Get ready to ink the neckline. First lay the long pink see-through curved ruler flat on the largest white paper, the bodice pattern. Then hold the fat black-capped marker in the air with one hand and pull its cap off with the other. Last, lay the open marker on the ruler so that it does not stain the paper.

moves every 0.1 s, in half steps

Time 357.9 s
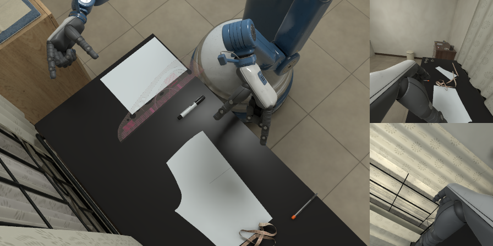C571 R396790400544497410410507456095t522486676i521642678m509562605r486557594l470555585e472814545 L537772336469575441415505552095t522514676i521358678m509438606r486443594l470445586e584820424

R543512525503508483500t500510501i500491500 L481522505477514477500t500490501i500509500
R551516528505508480500t500511501i500491500 L472532509471518474500t500489501i500509500
R559520530504508477500t500510500i500490500 L465542516466524471500t500490500i500510500
R564520533504510474500t500510500i500490500 L459548522464530467500t500490500i500510500
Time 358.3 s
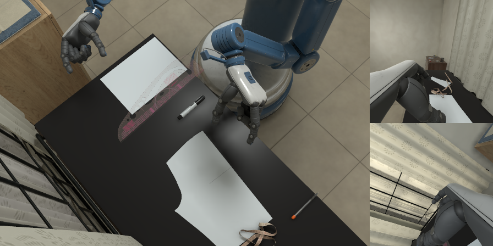C571 R405793405538495408410520462077t522498677i521631678m509562605r486557594l470555585e483817553 L532778337475568431424530558077t522502677i521369678m509438605r486443594l470445585e603821426

R569524536506512471500t500511500i500489500 L457552530462536466500t500489500i500511500e636486485
R574524539507512469500t500511500i500489500e598516523 L459552534463540469500t500489500i500511500e637474472
R578526541506512466500t500511500i500489500e580504545 L465550535463542471500t500489500i500511500
R580526542506512466500t500510500i500489500e576498552 L469546537465544472500t500490500i500511494
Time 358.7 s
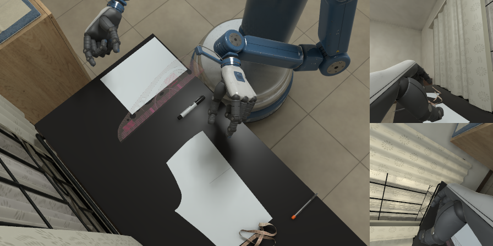C571 R421799415525492404415545474054t522513677i521615678m509562605r486557594l470555585e504820560 L522789344469553421456566561054t522487677i521385678m509438605r486443594l470445585e630817422

R581526543506512466500t500510500i500489500e573492553 L472544539465546472500t500491499i500511488
R581526541506512466500t500510500i500489500e563486558 L478540538467546473500t500491494i501510483
R581526541506512466500t500510500i500489500e554482562 L482536534467548473500t500490486i502509484
R581526541506512466500t500510500i500495500e548480563 L483534532468548472500t500491484i502508491
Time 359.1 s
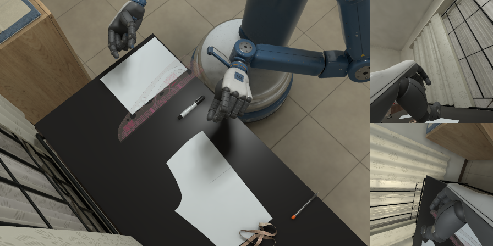C571 R437805424512492401426566486035t522525677i522602678m509562605r486557594l470555585e520818571 L516796352454541422491586550033t522474667i523400658m509438605r486443594l470445585e652805409

R580526542506512466500t500510500i500495500e543476565 L484532530470548473500t500497491i501503496
R580526542506510466500t500504499i500493499l500500499e546474560 L485528529471548471500t501496491i501503499
R580528542506510466500t501520495i502475494m500500497r500501497l500501497e547472554 L485526526472548469500t501495494
R580526542506512466500t500501500i500499500m500500501r500501500l500500499e552470549 L486526524472548469500i500501500
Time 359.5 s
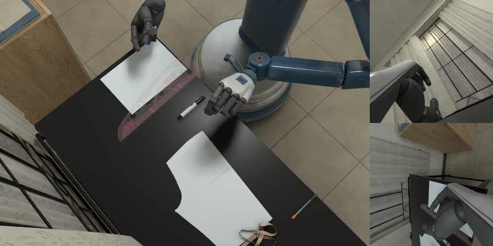C571 R453811433500495400444583496013t522540674i523586675m509562604r486557592l469556583e532812583 L512803358438537431524593528026t523468656i524403656m509438605r486443594l470445585e665789392

R581528541506512466500t500502500i500501500m500500501e549468547 L484526523472548469500t501496498
R581528541505510468500t499493502i498513503r500500502l501500502e540466549 L481524524473548468500
R579528540507510469500e545466545 L481526524472546465500t501498500
R578530541506510471500i499504501e565464531 L480526523473546463500t500498500
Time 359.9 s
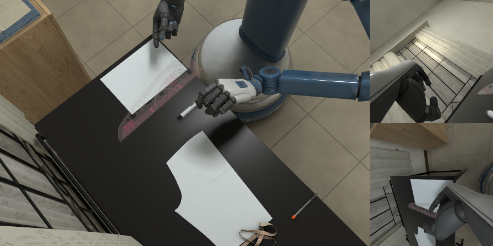C571 R467816441491500400462593503022t521535676i522597678m509562606r486557594l470556585e544805592 L508808363428540444548588500023t524465655i524403656m509438605r486443594l470445585e669773376

R579530540505508473500e583460521 L480526526473544463500
R580532538505508473500e586456516 L479526527474544461500
R575528535505508475500e578454514 L479528532475540460500
R567526532503508479500e569454513 L480528534475538460500
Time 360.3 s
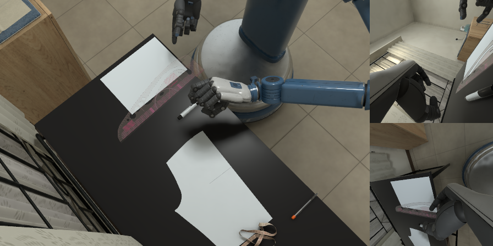C571 R485823449483507402484598510024t521535676i522598678m509562606r486557594l470556585e563795596 L503817370427553457567565464022t524464655i524403656m509438605r486443594l470445585e668761365

R555524525503506483500 L481522535478532466500
R536520517503502488500 L487512530485524475500e477476468
R523514509501502491500 L490506524490516482500e472470460
R517512507501502494500 L492504521490512485500
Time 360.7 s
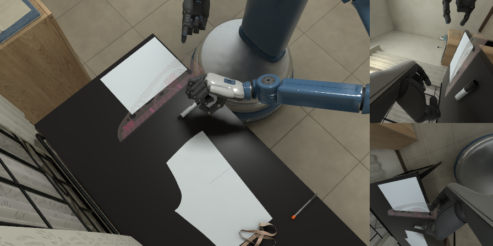C571 R492827452480509402492599511024t521535676i522598678m509562606r486557594l470556585e572789597 L501822376431561461571547447022t524464655i524403656m509438605r486443594l470445585e663757358

R518514508501502494500 L492506521490512485500
R518514508501500494500 L495506520491512483500
R515516506501500494500 L496506519491512483500
R511516504500502496500 L496506519490510485500
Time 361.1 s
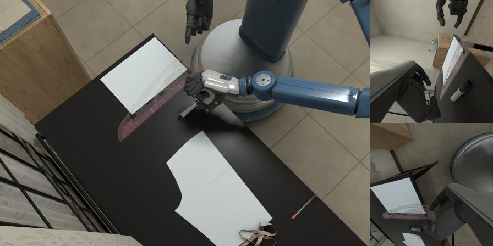C571 R495831453480511403497599512024t521535676i522598678m509562606r486557594l470556585e575787598 L500824379435565462571534438022t524464655i524403656m509438605r486443594l470445585e656750350

R508518502500502496500 L498506520490508485500
R509520501 L499506521490508485500
R509520501500500496500 L499506518490508485500
R506518501500502496500 L500504516492508486500
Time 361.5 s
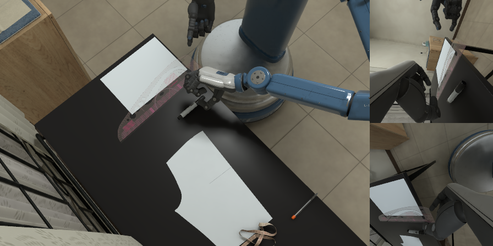C571 R497835453479512403500599512024t521535676i522598678m509562606r486557594l470556585e576787597 L500826382440569460570522432022t524464655i524403656m509438605r486443594l470445585e648745343

R504516500e499504495 L501502514491506488500
R504516500501500498500 L501502514491506488500
R503516499501500498500 L501502514491506488500e460472474
R503516499501500498500 L502502513491504488500e453462470
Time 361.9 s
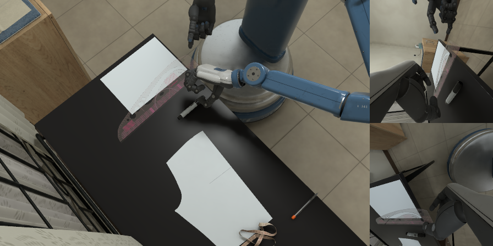C571 R497839453478513403501599513024t521535676i522598678m509562606r486557594l470556585e576788596 L500827385443570458569513428022t524464655i524403656m509438605r486443594l470445585e641741339

R503516499501500498500 L503502511493504489500e448456469
R503516499501500498500 L504500509493504489500e443454471
R503514499499502497500 L504500509490502489500e437452470
R503510499 L503500506492502490500e444458476
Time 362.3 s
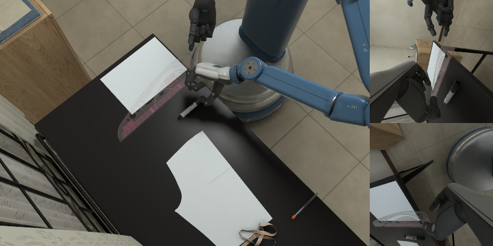C571 R498843452478513403502599513024t521535676i522598678m509562606r486557594l470556585e576788595 L501828386447571454567503426022t524464655i524403656m509438605r486443594l470445585e630732333

R502506501501500498500
hold
R501498503
hold
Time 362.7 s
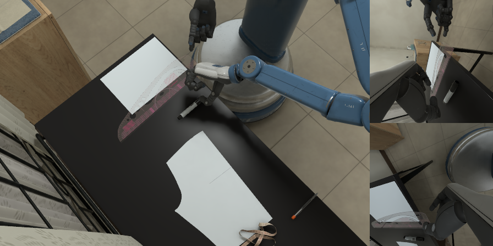C571 R498843452478514403503599514024t521535676i522598678m509562606r486557594l470556585e576788595 L501828386448572454567500426022t524464655i524403656m509438605r486443594l470445585e626729331

hold
hold
R500498504 L500496504
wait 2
R499498502
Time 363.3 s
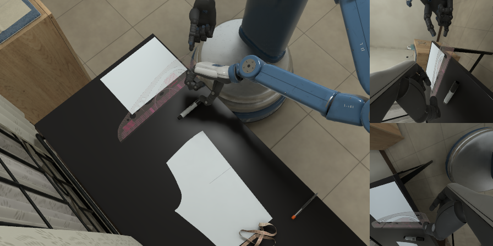C571 R498843452478514403503599514024t521535676i522598678m509562606r486557594l470556585e576788595 L501828386448572454567500426022t524464655i524403656m509438605r486443594l470445585e626729331

hold
hold
Re486504508
Re471508518
Re463508523
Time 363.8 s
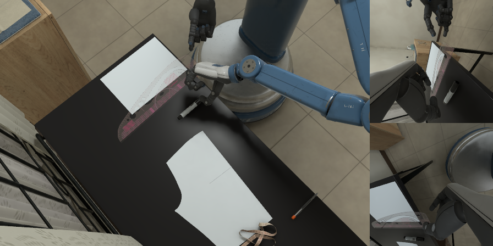C571 R498843452478514404503599514024t521535676i522598678m509562606r486557594l470556585e573789597 L501828386448572454567500426022t524464655i524403656m509438605r486443594l470445585e626729331

Ri500499500e463508523
R503506495500502500500t500503501i500497500e482508503 L502508504495500504500e497506501
R507518481500506500500t501508499i501491498m500500498r500500498l500500498e513510475 L505524503490498508500e501526505
R506520466498508499500t500501500i500498500m500501500r500499500l500499500e527516454 L509538501486498515500e511550513
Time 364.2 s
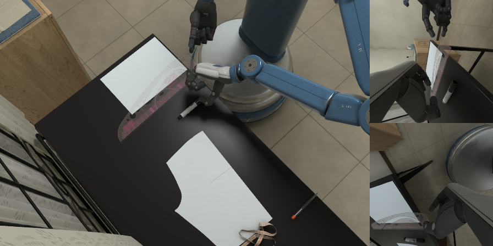C571 R499846449475514404504599514016t522539676i522592677m509562604r486557593l470556584e570790597 L501831386446568450568500426022t524464655i524403656m509438605r486443594l470445585e626731332

R498516457t500503499i500497499m500500501 L512548500483498520500
R493508456500504500500t499498501i499503501r500500501l500500501 L511552502484500519500
R491502460e496526456 L507552504486500515500
R492500467e482526471 L504546505490500508500
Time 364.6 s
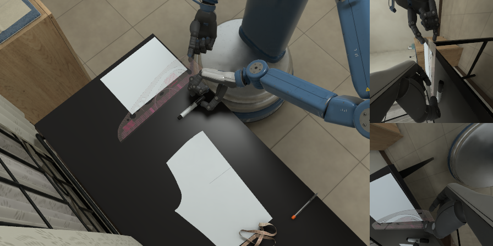C571 R497848439473513405504599513019t521538677i522595678m509561606r486557594l469555585e573796587 L503842386439556444568500427022t524464655i524403656m509438605r486443594l470445585e628743336

R491500476l501500500 L501538505495500504500
R495498485 L501524503
hold
R500498500
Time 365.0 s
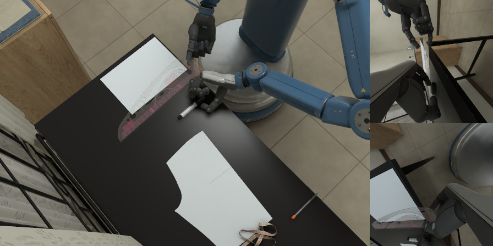C571 R496847436473514405504599513019t521538677i522595678m509561606r486557594l470555585e571798583 L503846386438554443568500427022t524464655i524403656m509438605r486443594l470445585e627748337

L501498503
hold
L501500503
L501504503
L501508503
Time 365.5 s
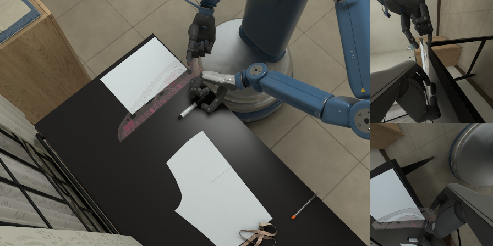C571 R496848436473514405504599513019t521538677i522595678m509561606r486557594l470555585e571799583 L503847386439554443568500427022t524464655i524403656m509438605r486443594l470445585e627748337

L499508502
L499506502
L499506502
L501508503
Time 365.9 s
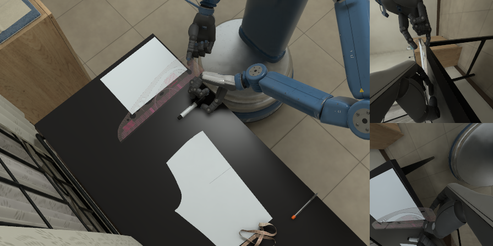C571 R496848436473514405504599513019t521538677i522595678m509561606r486557594l470555585e571799583 L503848386439554443568500427021t522464654i524403656m509438605r486443594l470445585e627749337

L501496503
Lt502500500
hold
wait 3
Rt500505500i500496500 Lt500497500i500503500
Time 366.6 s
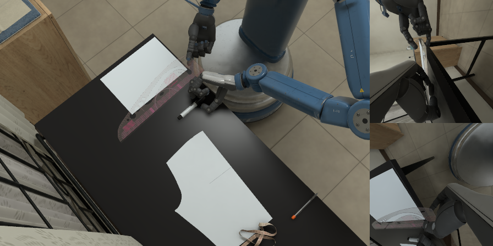C571 R496848436473514405504599513019t521538677i522595678m509561606r486557594l470555585e571799583 L503848386439555443568500427021t524464654i524403656m509438605r486443594l470445585e627749337

Rt500507500i500494500 L500500500t501495500i501505500
hold
Rt500506500i500494500 Li501505500
Rt500505500i500494500 Li500505500
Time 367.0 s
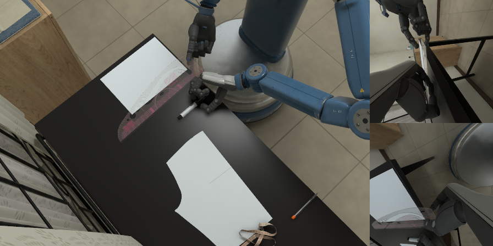C571 R496848436473514405504599513009t521545677i522589678m509561606r486557594l470555585e571799583 L503848386439554443568500427015t524460654i525408657m509438605r486443594l470445585e627749337

Rt500505500i501494500 Lt501498500i500505500
Rt500505500i501494500 Lt501497500i500505500
Rt500506500i501494500 Lt501497500i501505500
Rt500506500i500494500 Lt501496500i501505500
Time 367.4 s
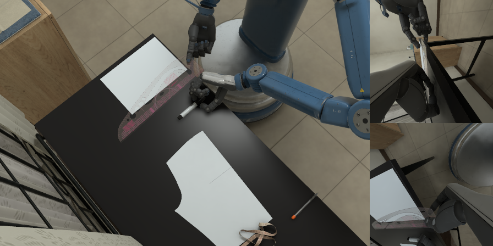C571 R496848436473514405504599513000t522551677i523581679m509561606r486557594l470555585e571799583 L503848386439554443568500427010t524457654i525413657m509438605r486443594l470445585e627749337

Rt500506500i501494500 L501500503t501496500i501506499
Rt500506499i500499499 Lt500496500i500506499
Rt500505498i501494498m500500499r500500499 Lt501496498i501506497r500500499
Rt502520492i504478491m500500496r500500497l500501497 Lt502484493i503516491m500500496r500499496l501499497
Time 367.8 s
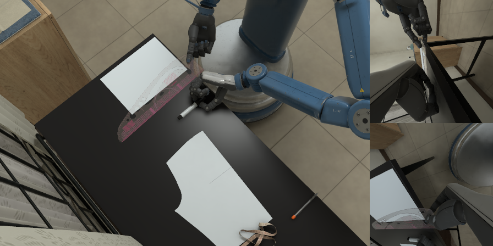C571 R496848437473514405504599513000t522558676i523578678m509562606r486557594l470555585e571799583 L503848386438554443568500427006t524455655i525416657m509438605r486443594l470445585e627749337

Rt505536482i508460480m500499495r500500496l501500496 Lt504474486i506525483m500500495r500500496l501499496
Rt506548473i510451470m500500495r500500496l501501496 Lt504471485i506528482r500500496
Rm500500495r500500496l501501496 Li506527484m500500495r500500496l501499496
Rm500500495r500500496l501501496 Lt504476489i505523488m500500496r500500496
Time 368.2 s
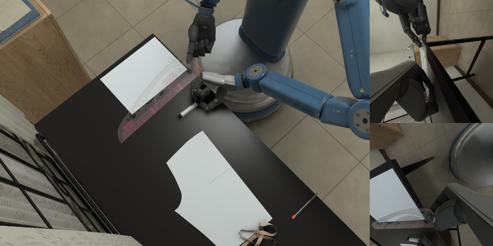C571 R496848436473514405504599513000t522560675i524575678m509561600r486557590l470556581e571799583 L503848386439554443568500427003t523453653i526418655m509438600r486443590l470444581e627749337

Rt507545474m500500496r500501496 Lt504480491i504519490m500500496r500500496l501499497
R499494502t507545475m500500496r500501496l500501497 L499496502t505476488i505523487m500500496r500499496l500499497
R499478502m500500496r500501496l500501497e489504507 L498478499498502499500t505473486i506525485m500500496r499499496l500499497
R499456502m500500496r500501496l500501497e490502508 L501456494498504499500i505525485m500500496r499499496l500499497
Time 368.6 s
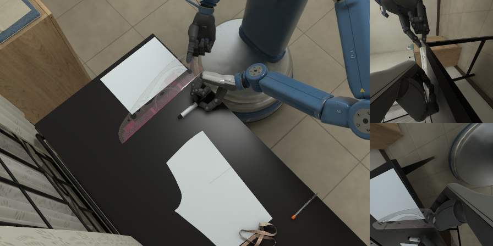C571 R496847436473514405504599513000t522560675i523575678m509562595r486558585l470558576e570799584 L503848386439555443568500427004t524453654i526418656m509438595r486442585l470442577e627748337

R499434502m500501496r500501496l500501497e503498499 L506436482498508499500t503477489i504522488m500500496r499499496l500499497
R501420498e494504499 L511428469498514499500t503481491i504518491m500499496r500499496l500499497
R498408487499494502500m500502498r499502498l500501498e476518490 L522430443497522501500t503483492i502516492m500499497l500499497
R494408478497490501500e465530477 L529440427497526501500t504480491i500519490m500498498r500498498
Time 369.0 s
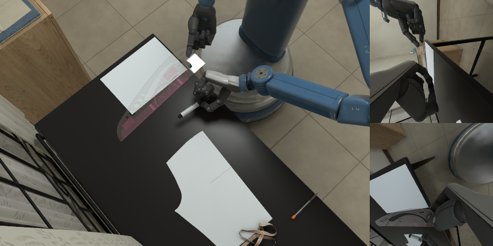C571 R496833436473515405504599514000t522560675i524575678m509563590r486559581l469559573e568800583 L505835381434554447562499421004t523453654i531418656m509438590r486441580l469441573e638734336

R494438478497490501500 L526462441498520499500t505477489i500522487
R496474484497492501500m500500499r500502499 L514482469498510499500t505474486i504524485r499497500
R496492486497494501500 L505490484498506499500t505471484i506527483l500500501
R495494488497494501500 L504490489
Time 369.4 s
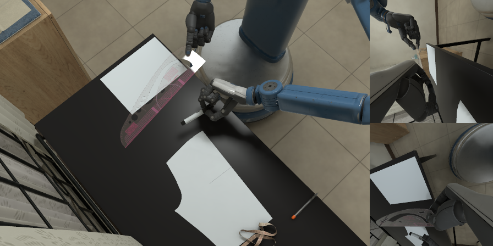C571 R495822432479515403503599514000t522560675i523575678m509564590r486561579l469559572e563805579 L509828371428554455552497414005t524453654i526418656m509436588r486439579l469440571e649727339

R497494489497494501500 L504490489500504500500t505475487i504523486r500499499l501500500
R499494490497494501500 L507490488500504500500t505479490i504519490m500499498r500499498l500499499
R499494490497494501500 L507490488500504500500t504484492i503515492l500499498
R497494489497494501500 L505488491499506502500t503485493i499515492m500499499l500500499
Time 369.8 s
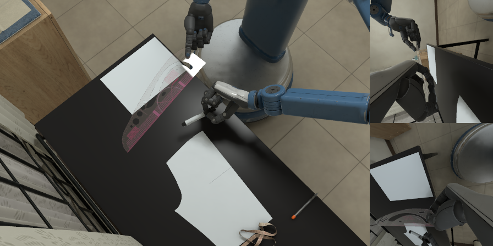C571 R495821429483513402503599513000t522560675i524575678m509564589r486561579l469559572e559807577 L510826368427554457549497413004t524452654i533418657m509435587r486438578l468440571e654727341

R497496489499494502500 L506490490t504487495i495513493m500500501l501501500
R497494489500494500500 L506492485497504498500t504485493i500515492m500501502r500500501l501501501e510492503
R497494489500494500500 L504490486i503514493e494480494
R497496489499494502500 L504490486498504499500
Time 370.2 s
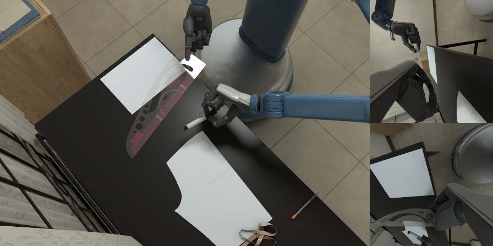C571 R495820426488514402502599513000t522560675i523575678m509564589r486561579l469559572e555810575 L511824364426553460546496411005t525454654i526418656m509436588r486438578l468440571e656725342

R497496489497494501500 L505490487500504500500t502485494i502513494l501500501e492470490
R499496490498494499500 L506490490500506500500e490468489
R497496489500492500500 L506488490500506500500r500501500
R495496488500492500500 L506488485498506499500t503484493i503514493
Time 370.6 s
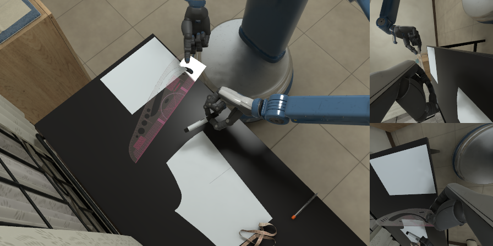C571 R495820423493513401501599513000t522560675i523575678m509564589r486561579l469559572e550812572 L513822361424553462542496409006t525454654i525418657m509436588r486438579l468440572e654718340

R495498488497494501500e470514487 L506490485498506499500t503481491i503517491
R498498487497494501500e474512489 L505490487t503477489i504520489
R500498488498494499500e476512486 L505490487499504497500t504475487i505523487e493476496
R497496489500494500500e477510484 L505488487498506499500i505522487
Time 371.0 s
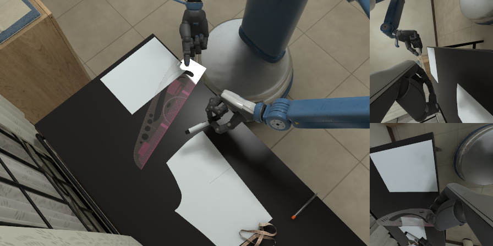C571 R494820420497513401501599513000t522560675i523575678m509564589r486561579l469559572e545815570 L514821358423553465539495408005t525453654i526418657m509436588r486439579l469440572e653712338

R495498488499492502500 L506488485498506499500t503480490i503519490m500499499r499499499l500500499
R498498487499492502500 L506488485498504499500t503482491i503516491e497480498
R498498487498494499500 L505488484500504500500t503481491i503517491l501500500e500488500
R498498487498494499500 L506490485500504500500l501500500e498490499
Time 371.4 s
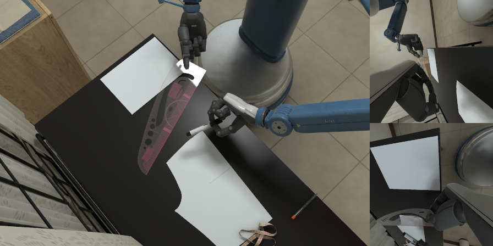C571 R494820416502513401500599513000t522560675i524575678m509564589r486561579l469559572e540816567 L515819355422553468535495406006t525453654i526418656m509435587r485438578l468440571e653708338

R497498482500492500500 L508486482498506499500t502486494i502513494e503488502
R495496474499486502500 L513478470498510499500t503484493i503514493m500501501e515490506
R493496465497484501500 L515474463498514499500t503481491i503517491l501500501e517490507
R491498464498484499500 L516476461498514499500t503478489i504520489e515494506
